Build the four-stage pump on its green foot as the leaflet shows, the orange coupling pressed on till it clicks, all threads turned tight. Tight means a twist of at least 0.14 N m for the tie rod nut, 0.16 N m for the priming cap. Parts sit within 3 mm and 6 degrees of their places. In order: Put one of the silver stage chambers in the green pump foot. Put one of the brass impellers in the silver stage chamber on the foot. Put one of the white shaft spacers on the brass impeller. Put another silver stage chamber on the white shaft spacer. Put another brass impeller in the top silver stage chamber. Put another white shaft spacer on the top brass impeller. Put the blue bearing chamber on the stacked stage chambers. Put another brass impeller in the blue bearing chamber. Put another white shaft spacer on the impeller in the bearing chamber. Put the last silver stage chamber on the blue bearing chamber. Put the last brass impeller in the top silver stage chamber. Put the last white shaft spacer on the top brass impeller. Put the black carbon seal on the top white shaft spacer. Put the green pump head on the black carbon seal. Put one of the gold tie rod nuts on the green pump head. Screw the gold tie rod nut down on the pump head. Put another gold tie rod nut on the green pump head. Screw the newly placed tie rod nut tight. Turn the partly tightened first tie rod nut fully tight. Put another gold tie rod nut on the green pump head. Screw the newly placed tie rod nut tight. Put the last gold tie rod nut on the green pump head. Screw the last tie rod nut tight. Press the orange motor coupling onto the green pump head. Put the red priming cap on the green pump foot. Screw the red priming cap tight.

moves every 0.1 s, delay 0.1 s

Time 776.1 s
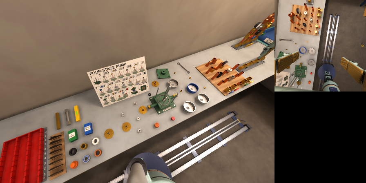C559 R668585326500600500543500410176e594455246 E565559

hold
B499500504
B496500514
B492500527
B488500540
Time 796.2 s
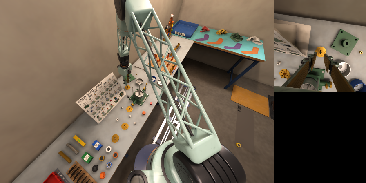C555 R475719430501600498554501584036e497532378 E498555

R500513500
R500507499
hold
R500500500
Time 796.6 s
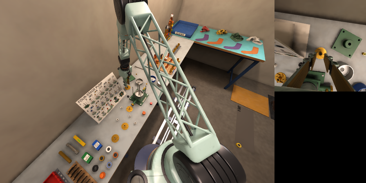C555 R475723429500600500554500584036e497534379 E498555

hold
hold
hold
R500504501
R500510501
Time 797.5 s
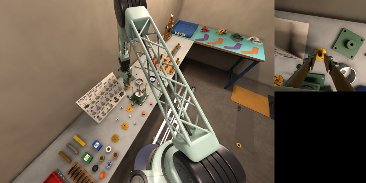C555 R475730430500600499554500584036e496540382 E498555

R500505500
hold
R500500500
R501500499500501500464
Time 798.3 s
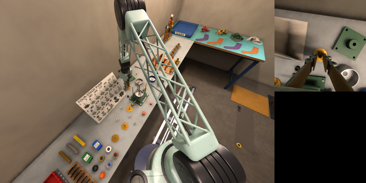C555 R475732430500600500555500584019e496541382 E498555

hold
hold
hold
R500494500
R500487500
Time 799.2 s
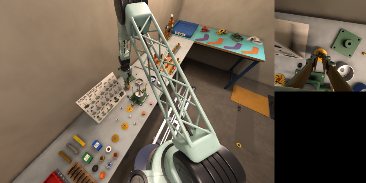C555 R476719429500600501555499584018e498528377 E498555

R511452490
R514452487
R516454484
R518457481
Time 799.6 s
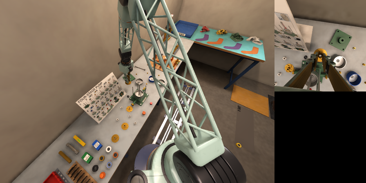C555 R480698424500600501555499584018e504509368 E498555

R521459479
R523460477
R525463475
R527466473
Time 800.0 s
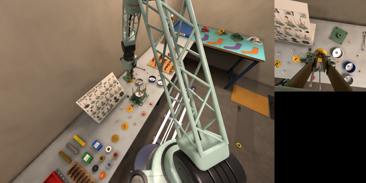C555 R490680415499600502555499584018e513492357 E498555

R530470471
R530474469
R528481471
R526489474
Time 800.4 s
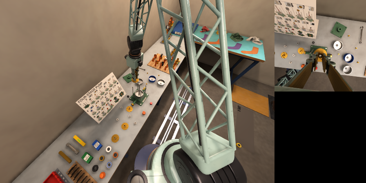C555 R504667401499600502555499584018e522478347 E498555

R518501482
R509509491
R503512498
R501510500
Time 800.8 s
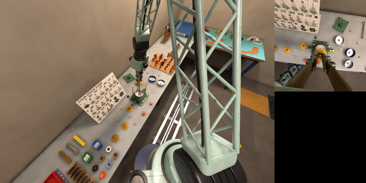C555 R509669395500600500555500584018e524478347 E498555

R500506500
hold
hold
hold
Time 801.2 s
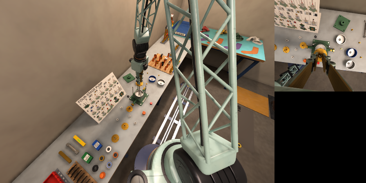C555 R509671396500600500555500584018e523479349 E498555

hold
R501503500
R502506500
R501509500
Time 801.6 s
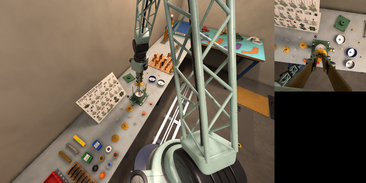C555 R509673396500600500555500584018e523480350 E498555

R500512500
R500521500
R500533500
R500545500
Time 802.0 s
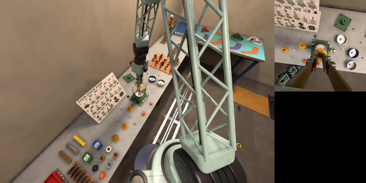C555 R509681396500600500555500584018e522486355 E498555

R500551500
R500553500
R500552500
R500550500
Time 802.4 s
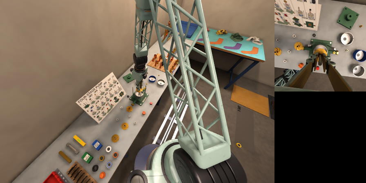C555 R509701396500600499555500584018e518502368 E498555

R500546500
R501536500
R500525500
R500518500
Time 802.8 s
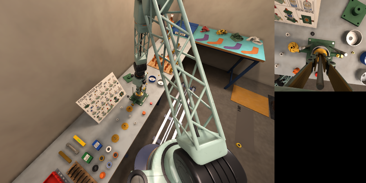C555 R509715396500600500555500584018e515514376 E498555

R500517500
R500516500
R500514500
R501513500
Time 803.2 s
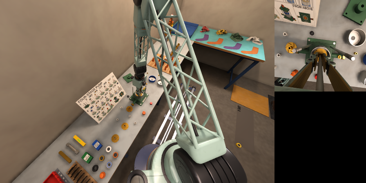C555 R509719396500600500555500584018e515518378 E498555

R501512500500499500500
hold
hold
R500506500
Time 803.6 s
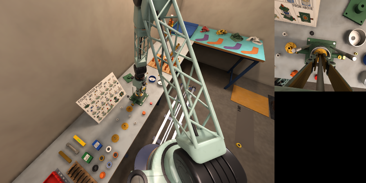C555 R509719396500600500555500584018e515518378 E498555

R500502500
R500499500
R501497500
hold
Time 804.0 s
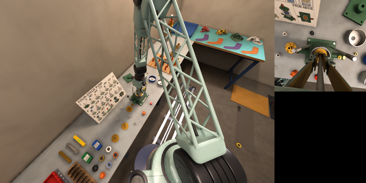C555 R509719396500600500554500584018e515518378 E498555

hold
hold
R500498500
R500499500500500500513
hold
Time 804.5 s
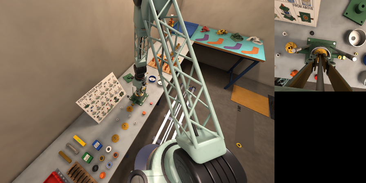C555 R509719396500600500554500584018e515518378 E498555

hold
hold
R500499500
R500493500
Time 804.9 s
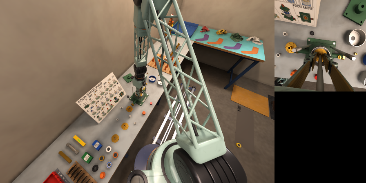C555 R509719396500600500554500584032e515518377 E498555

R500485500
R500471500
R500458500
R500450499
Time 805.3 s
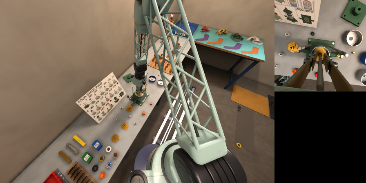C555 R509709396500600500554500584032e517507371 E498555

R500447499
R500446500
R500445500499500500505
R498446499
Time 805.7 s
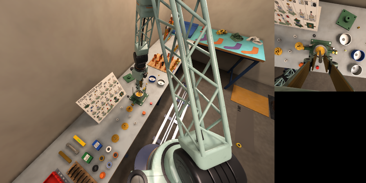C555 R509686396500600501554499584032e521487356 E498555

R496446498
R492447494
R487449491
R479459485
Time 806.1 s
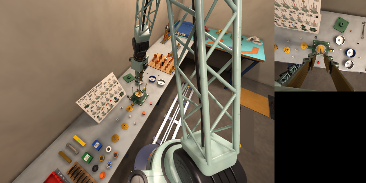C555 R507662394500600501554499584037e524471339 E498555

R472472480
R466492475
R462510472
R462525473
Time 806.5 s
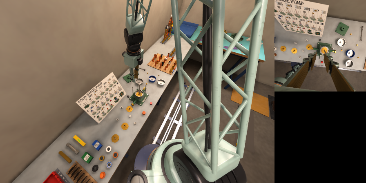C555 R494653384500600501554499584037e516467330 E498555

R465533475
R469539477
R471543479
R474546481
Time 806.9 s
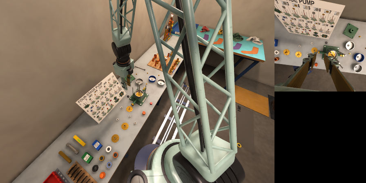C555 R480668374501600501554499584037e500476335 E498555

R476548482
R479549484
R481551486
R484552488
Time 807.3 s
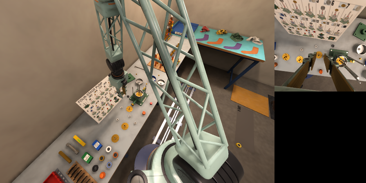C555 R470689367501600500554499584036e484492343 E498555

R487553489
R489552492
R492550494
R496540497
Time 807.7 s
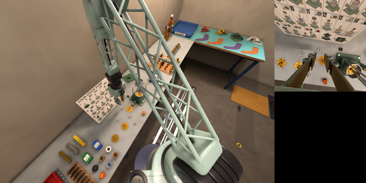C555 R465711362501600499554500584037e472512352 E498555

R499528499
R500518499
R500513499
R500507500
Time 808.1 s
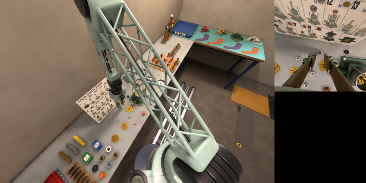C555 R464724362500600500554500584036e469521355 E498555

hold
hold
hold
R499506501
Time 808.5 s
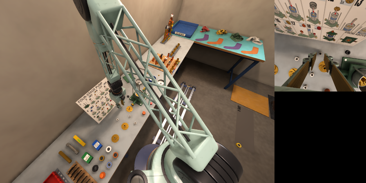C555 R464724362500600500554500584036e468522356 E498555

R499512501
R499517501
R499517501
R499515500
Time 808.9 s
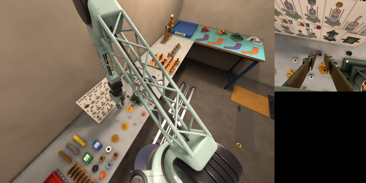C555 R463729362500600500554500584037e466528358 E498555

R500512500
R500506500
R500502500
hold
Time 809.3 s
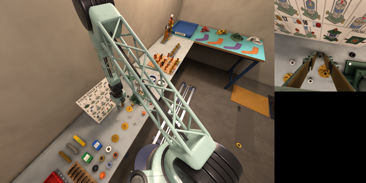C555 R463734362500600500554500584036e465531359 E498555

R500500500
hold
R500500500500500500478
hold
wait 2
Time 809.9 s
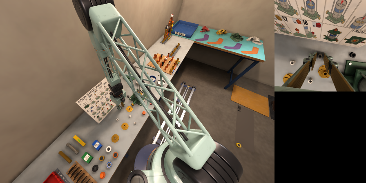C555 R463734362500600500554500584021e465531359 E498555

hold
hold
R500500500500500500493
R500500500500500500504
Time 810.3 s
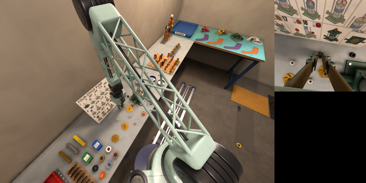C555 R463734362500600500554500584019e465531359 E498555

hold
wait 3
R500493500
R500485501
R503473502
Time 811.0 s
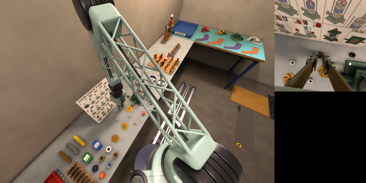C555 R463732362500600500554500584018e466528358 E498555

R507463504
R513456509
R518453513
R522454516
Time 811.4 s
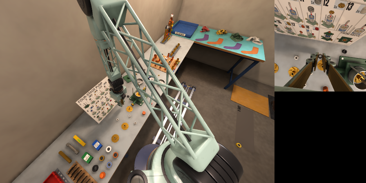C555 R467715365499600501554500584018e477511354 E498555

R524455518
R526457519
R528459520
R529460521
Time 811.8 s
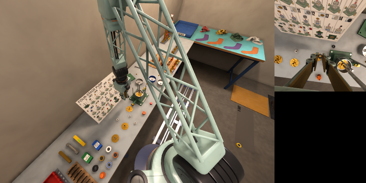C555 R478695373499600500554500584018e494494350 E498555

R530461522
R532463523
R533464524
R534467525
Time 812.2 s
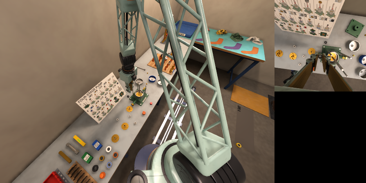C555 R491679382499600500554501584018e511481346 E498555

R535471525
R533480524
R528490521
R519503514
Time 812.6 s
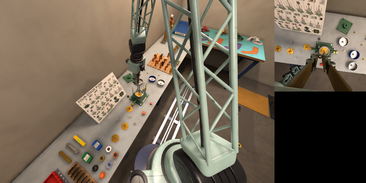C555 R505667393498600500554501584018e523476345 E498555

R510513508
R503515504
R500512501
R500506499
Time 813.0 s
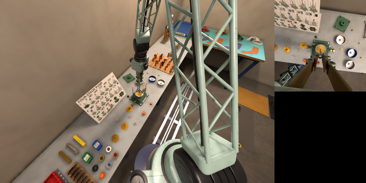C555 R509672396500600500554501584018e523480349 E498555

hold
hold
hold
R500503501
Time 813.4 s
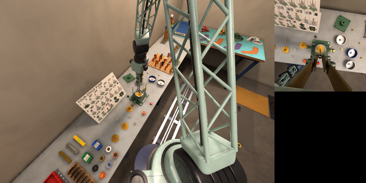C555 R509673395500600500554500584018e523480350 E498555

R500506501
R500509501
R500511500
R500518500
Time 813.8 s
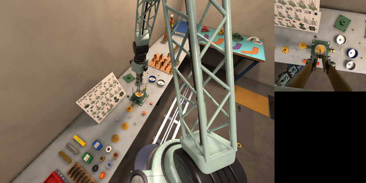C555 R509676396500600500554500584018e523483352 E498555

R500527500
R500536501
R500542500
R500544500
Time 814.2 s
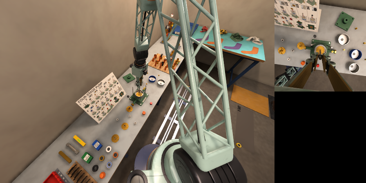C555 R509689396500600499554500584018e520494362 E498555

R500544500
R500541500
R500537500
R501526500
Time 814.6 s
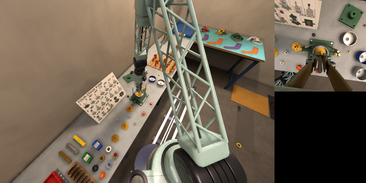C555 R509708396500600499554501584018e516510373 E498555

R501517500
R500511500
R500508500
R500504500
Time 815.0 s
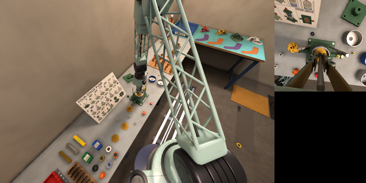C555 R509716396500600500554500584018e515515376 E498555

hold
hold
hold
R500499500500500500513
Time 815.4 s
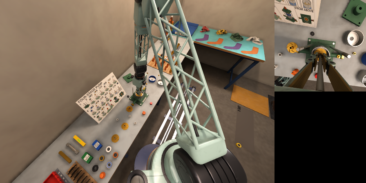C555 R509716396500600500554500584018e515515376 E498555

hold
R500499500
hold
hold
